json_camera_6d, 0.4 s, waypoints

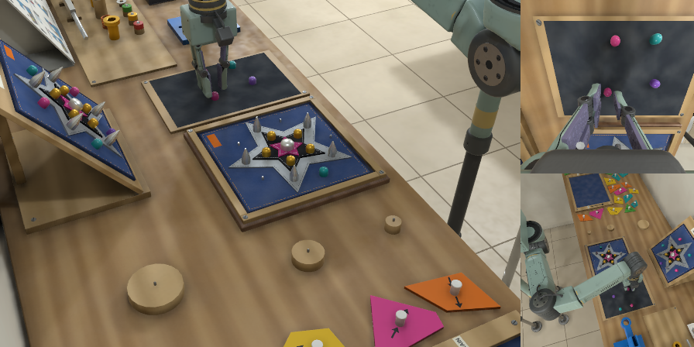R -86 -168 1188, 2 76 65, 91 -28 30, 21. Base. Camera 681, -2 -76 -65
{"arm": {"position": [-0.086, -0.168, 1.188], "rotation": [-0.413, -0.586, 0.697, 0.911, -0.279, 0.305], "gripper": 0.021}, "base": [0.000, 0.000, 0.000]}

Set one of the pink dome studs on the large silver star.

{"arm": {"position": [-0.085, -0.156, 1.198], "rotation": [-0.413, -0.589, 0.695, 0.911, -0.277, 0.306], "gripper": 0.021}, "base": [0.000, 0.000, 0.000]}
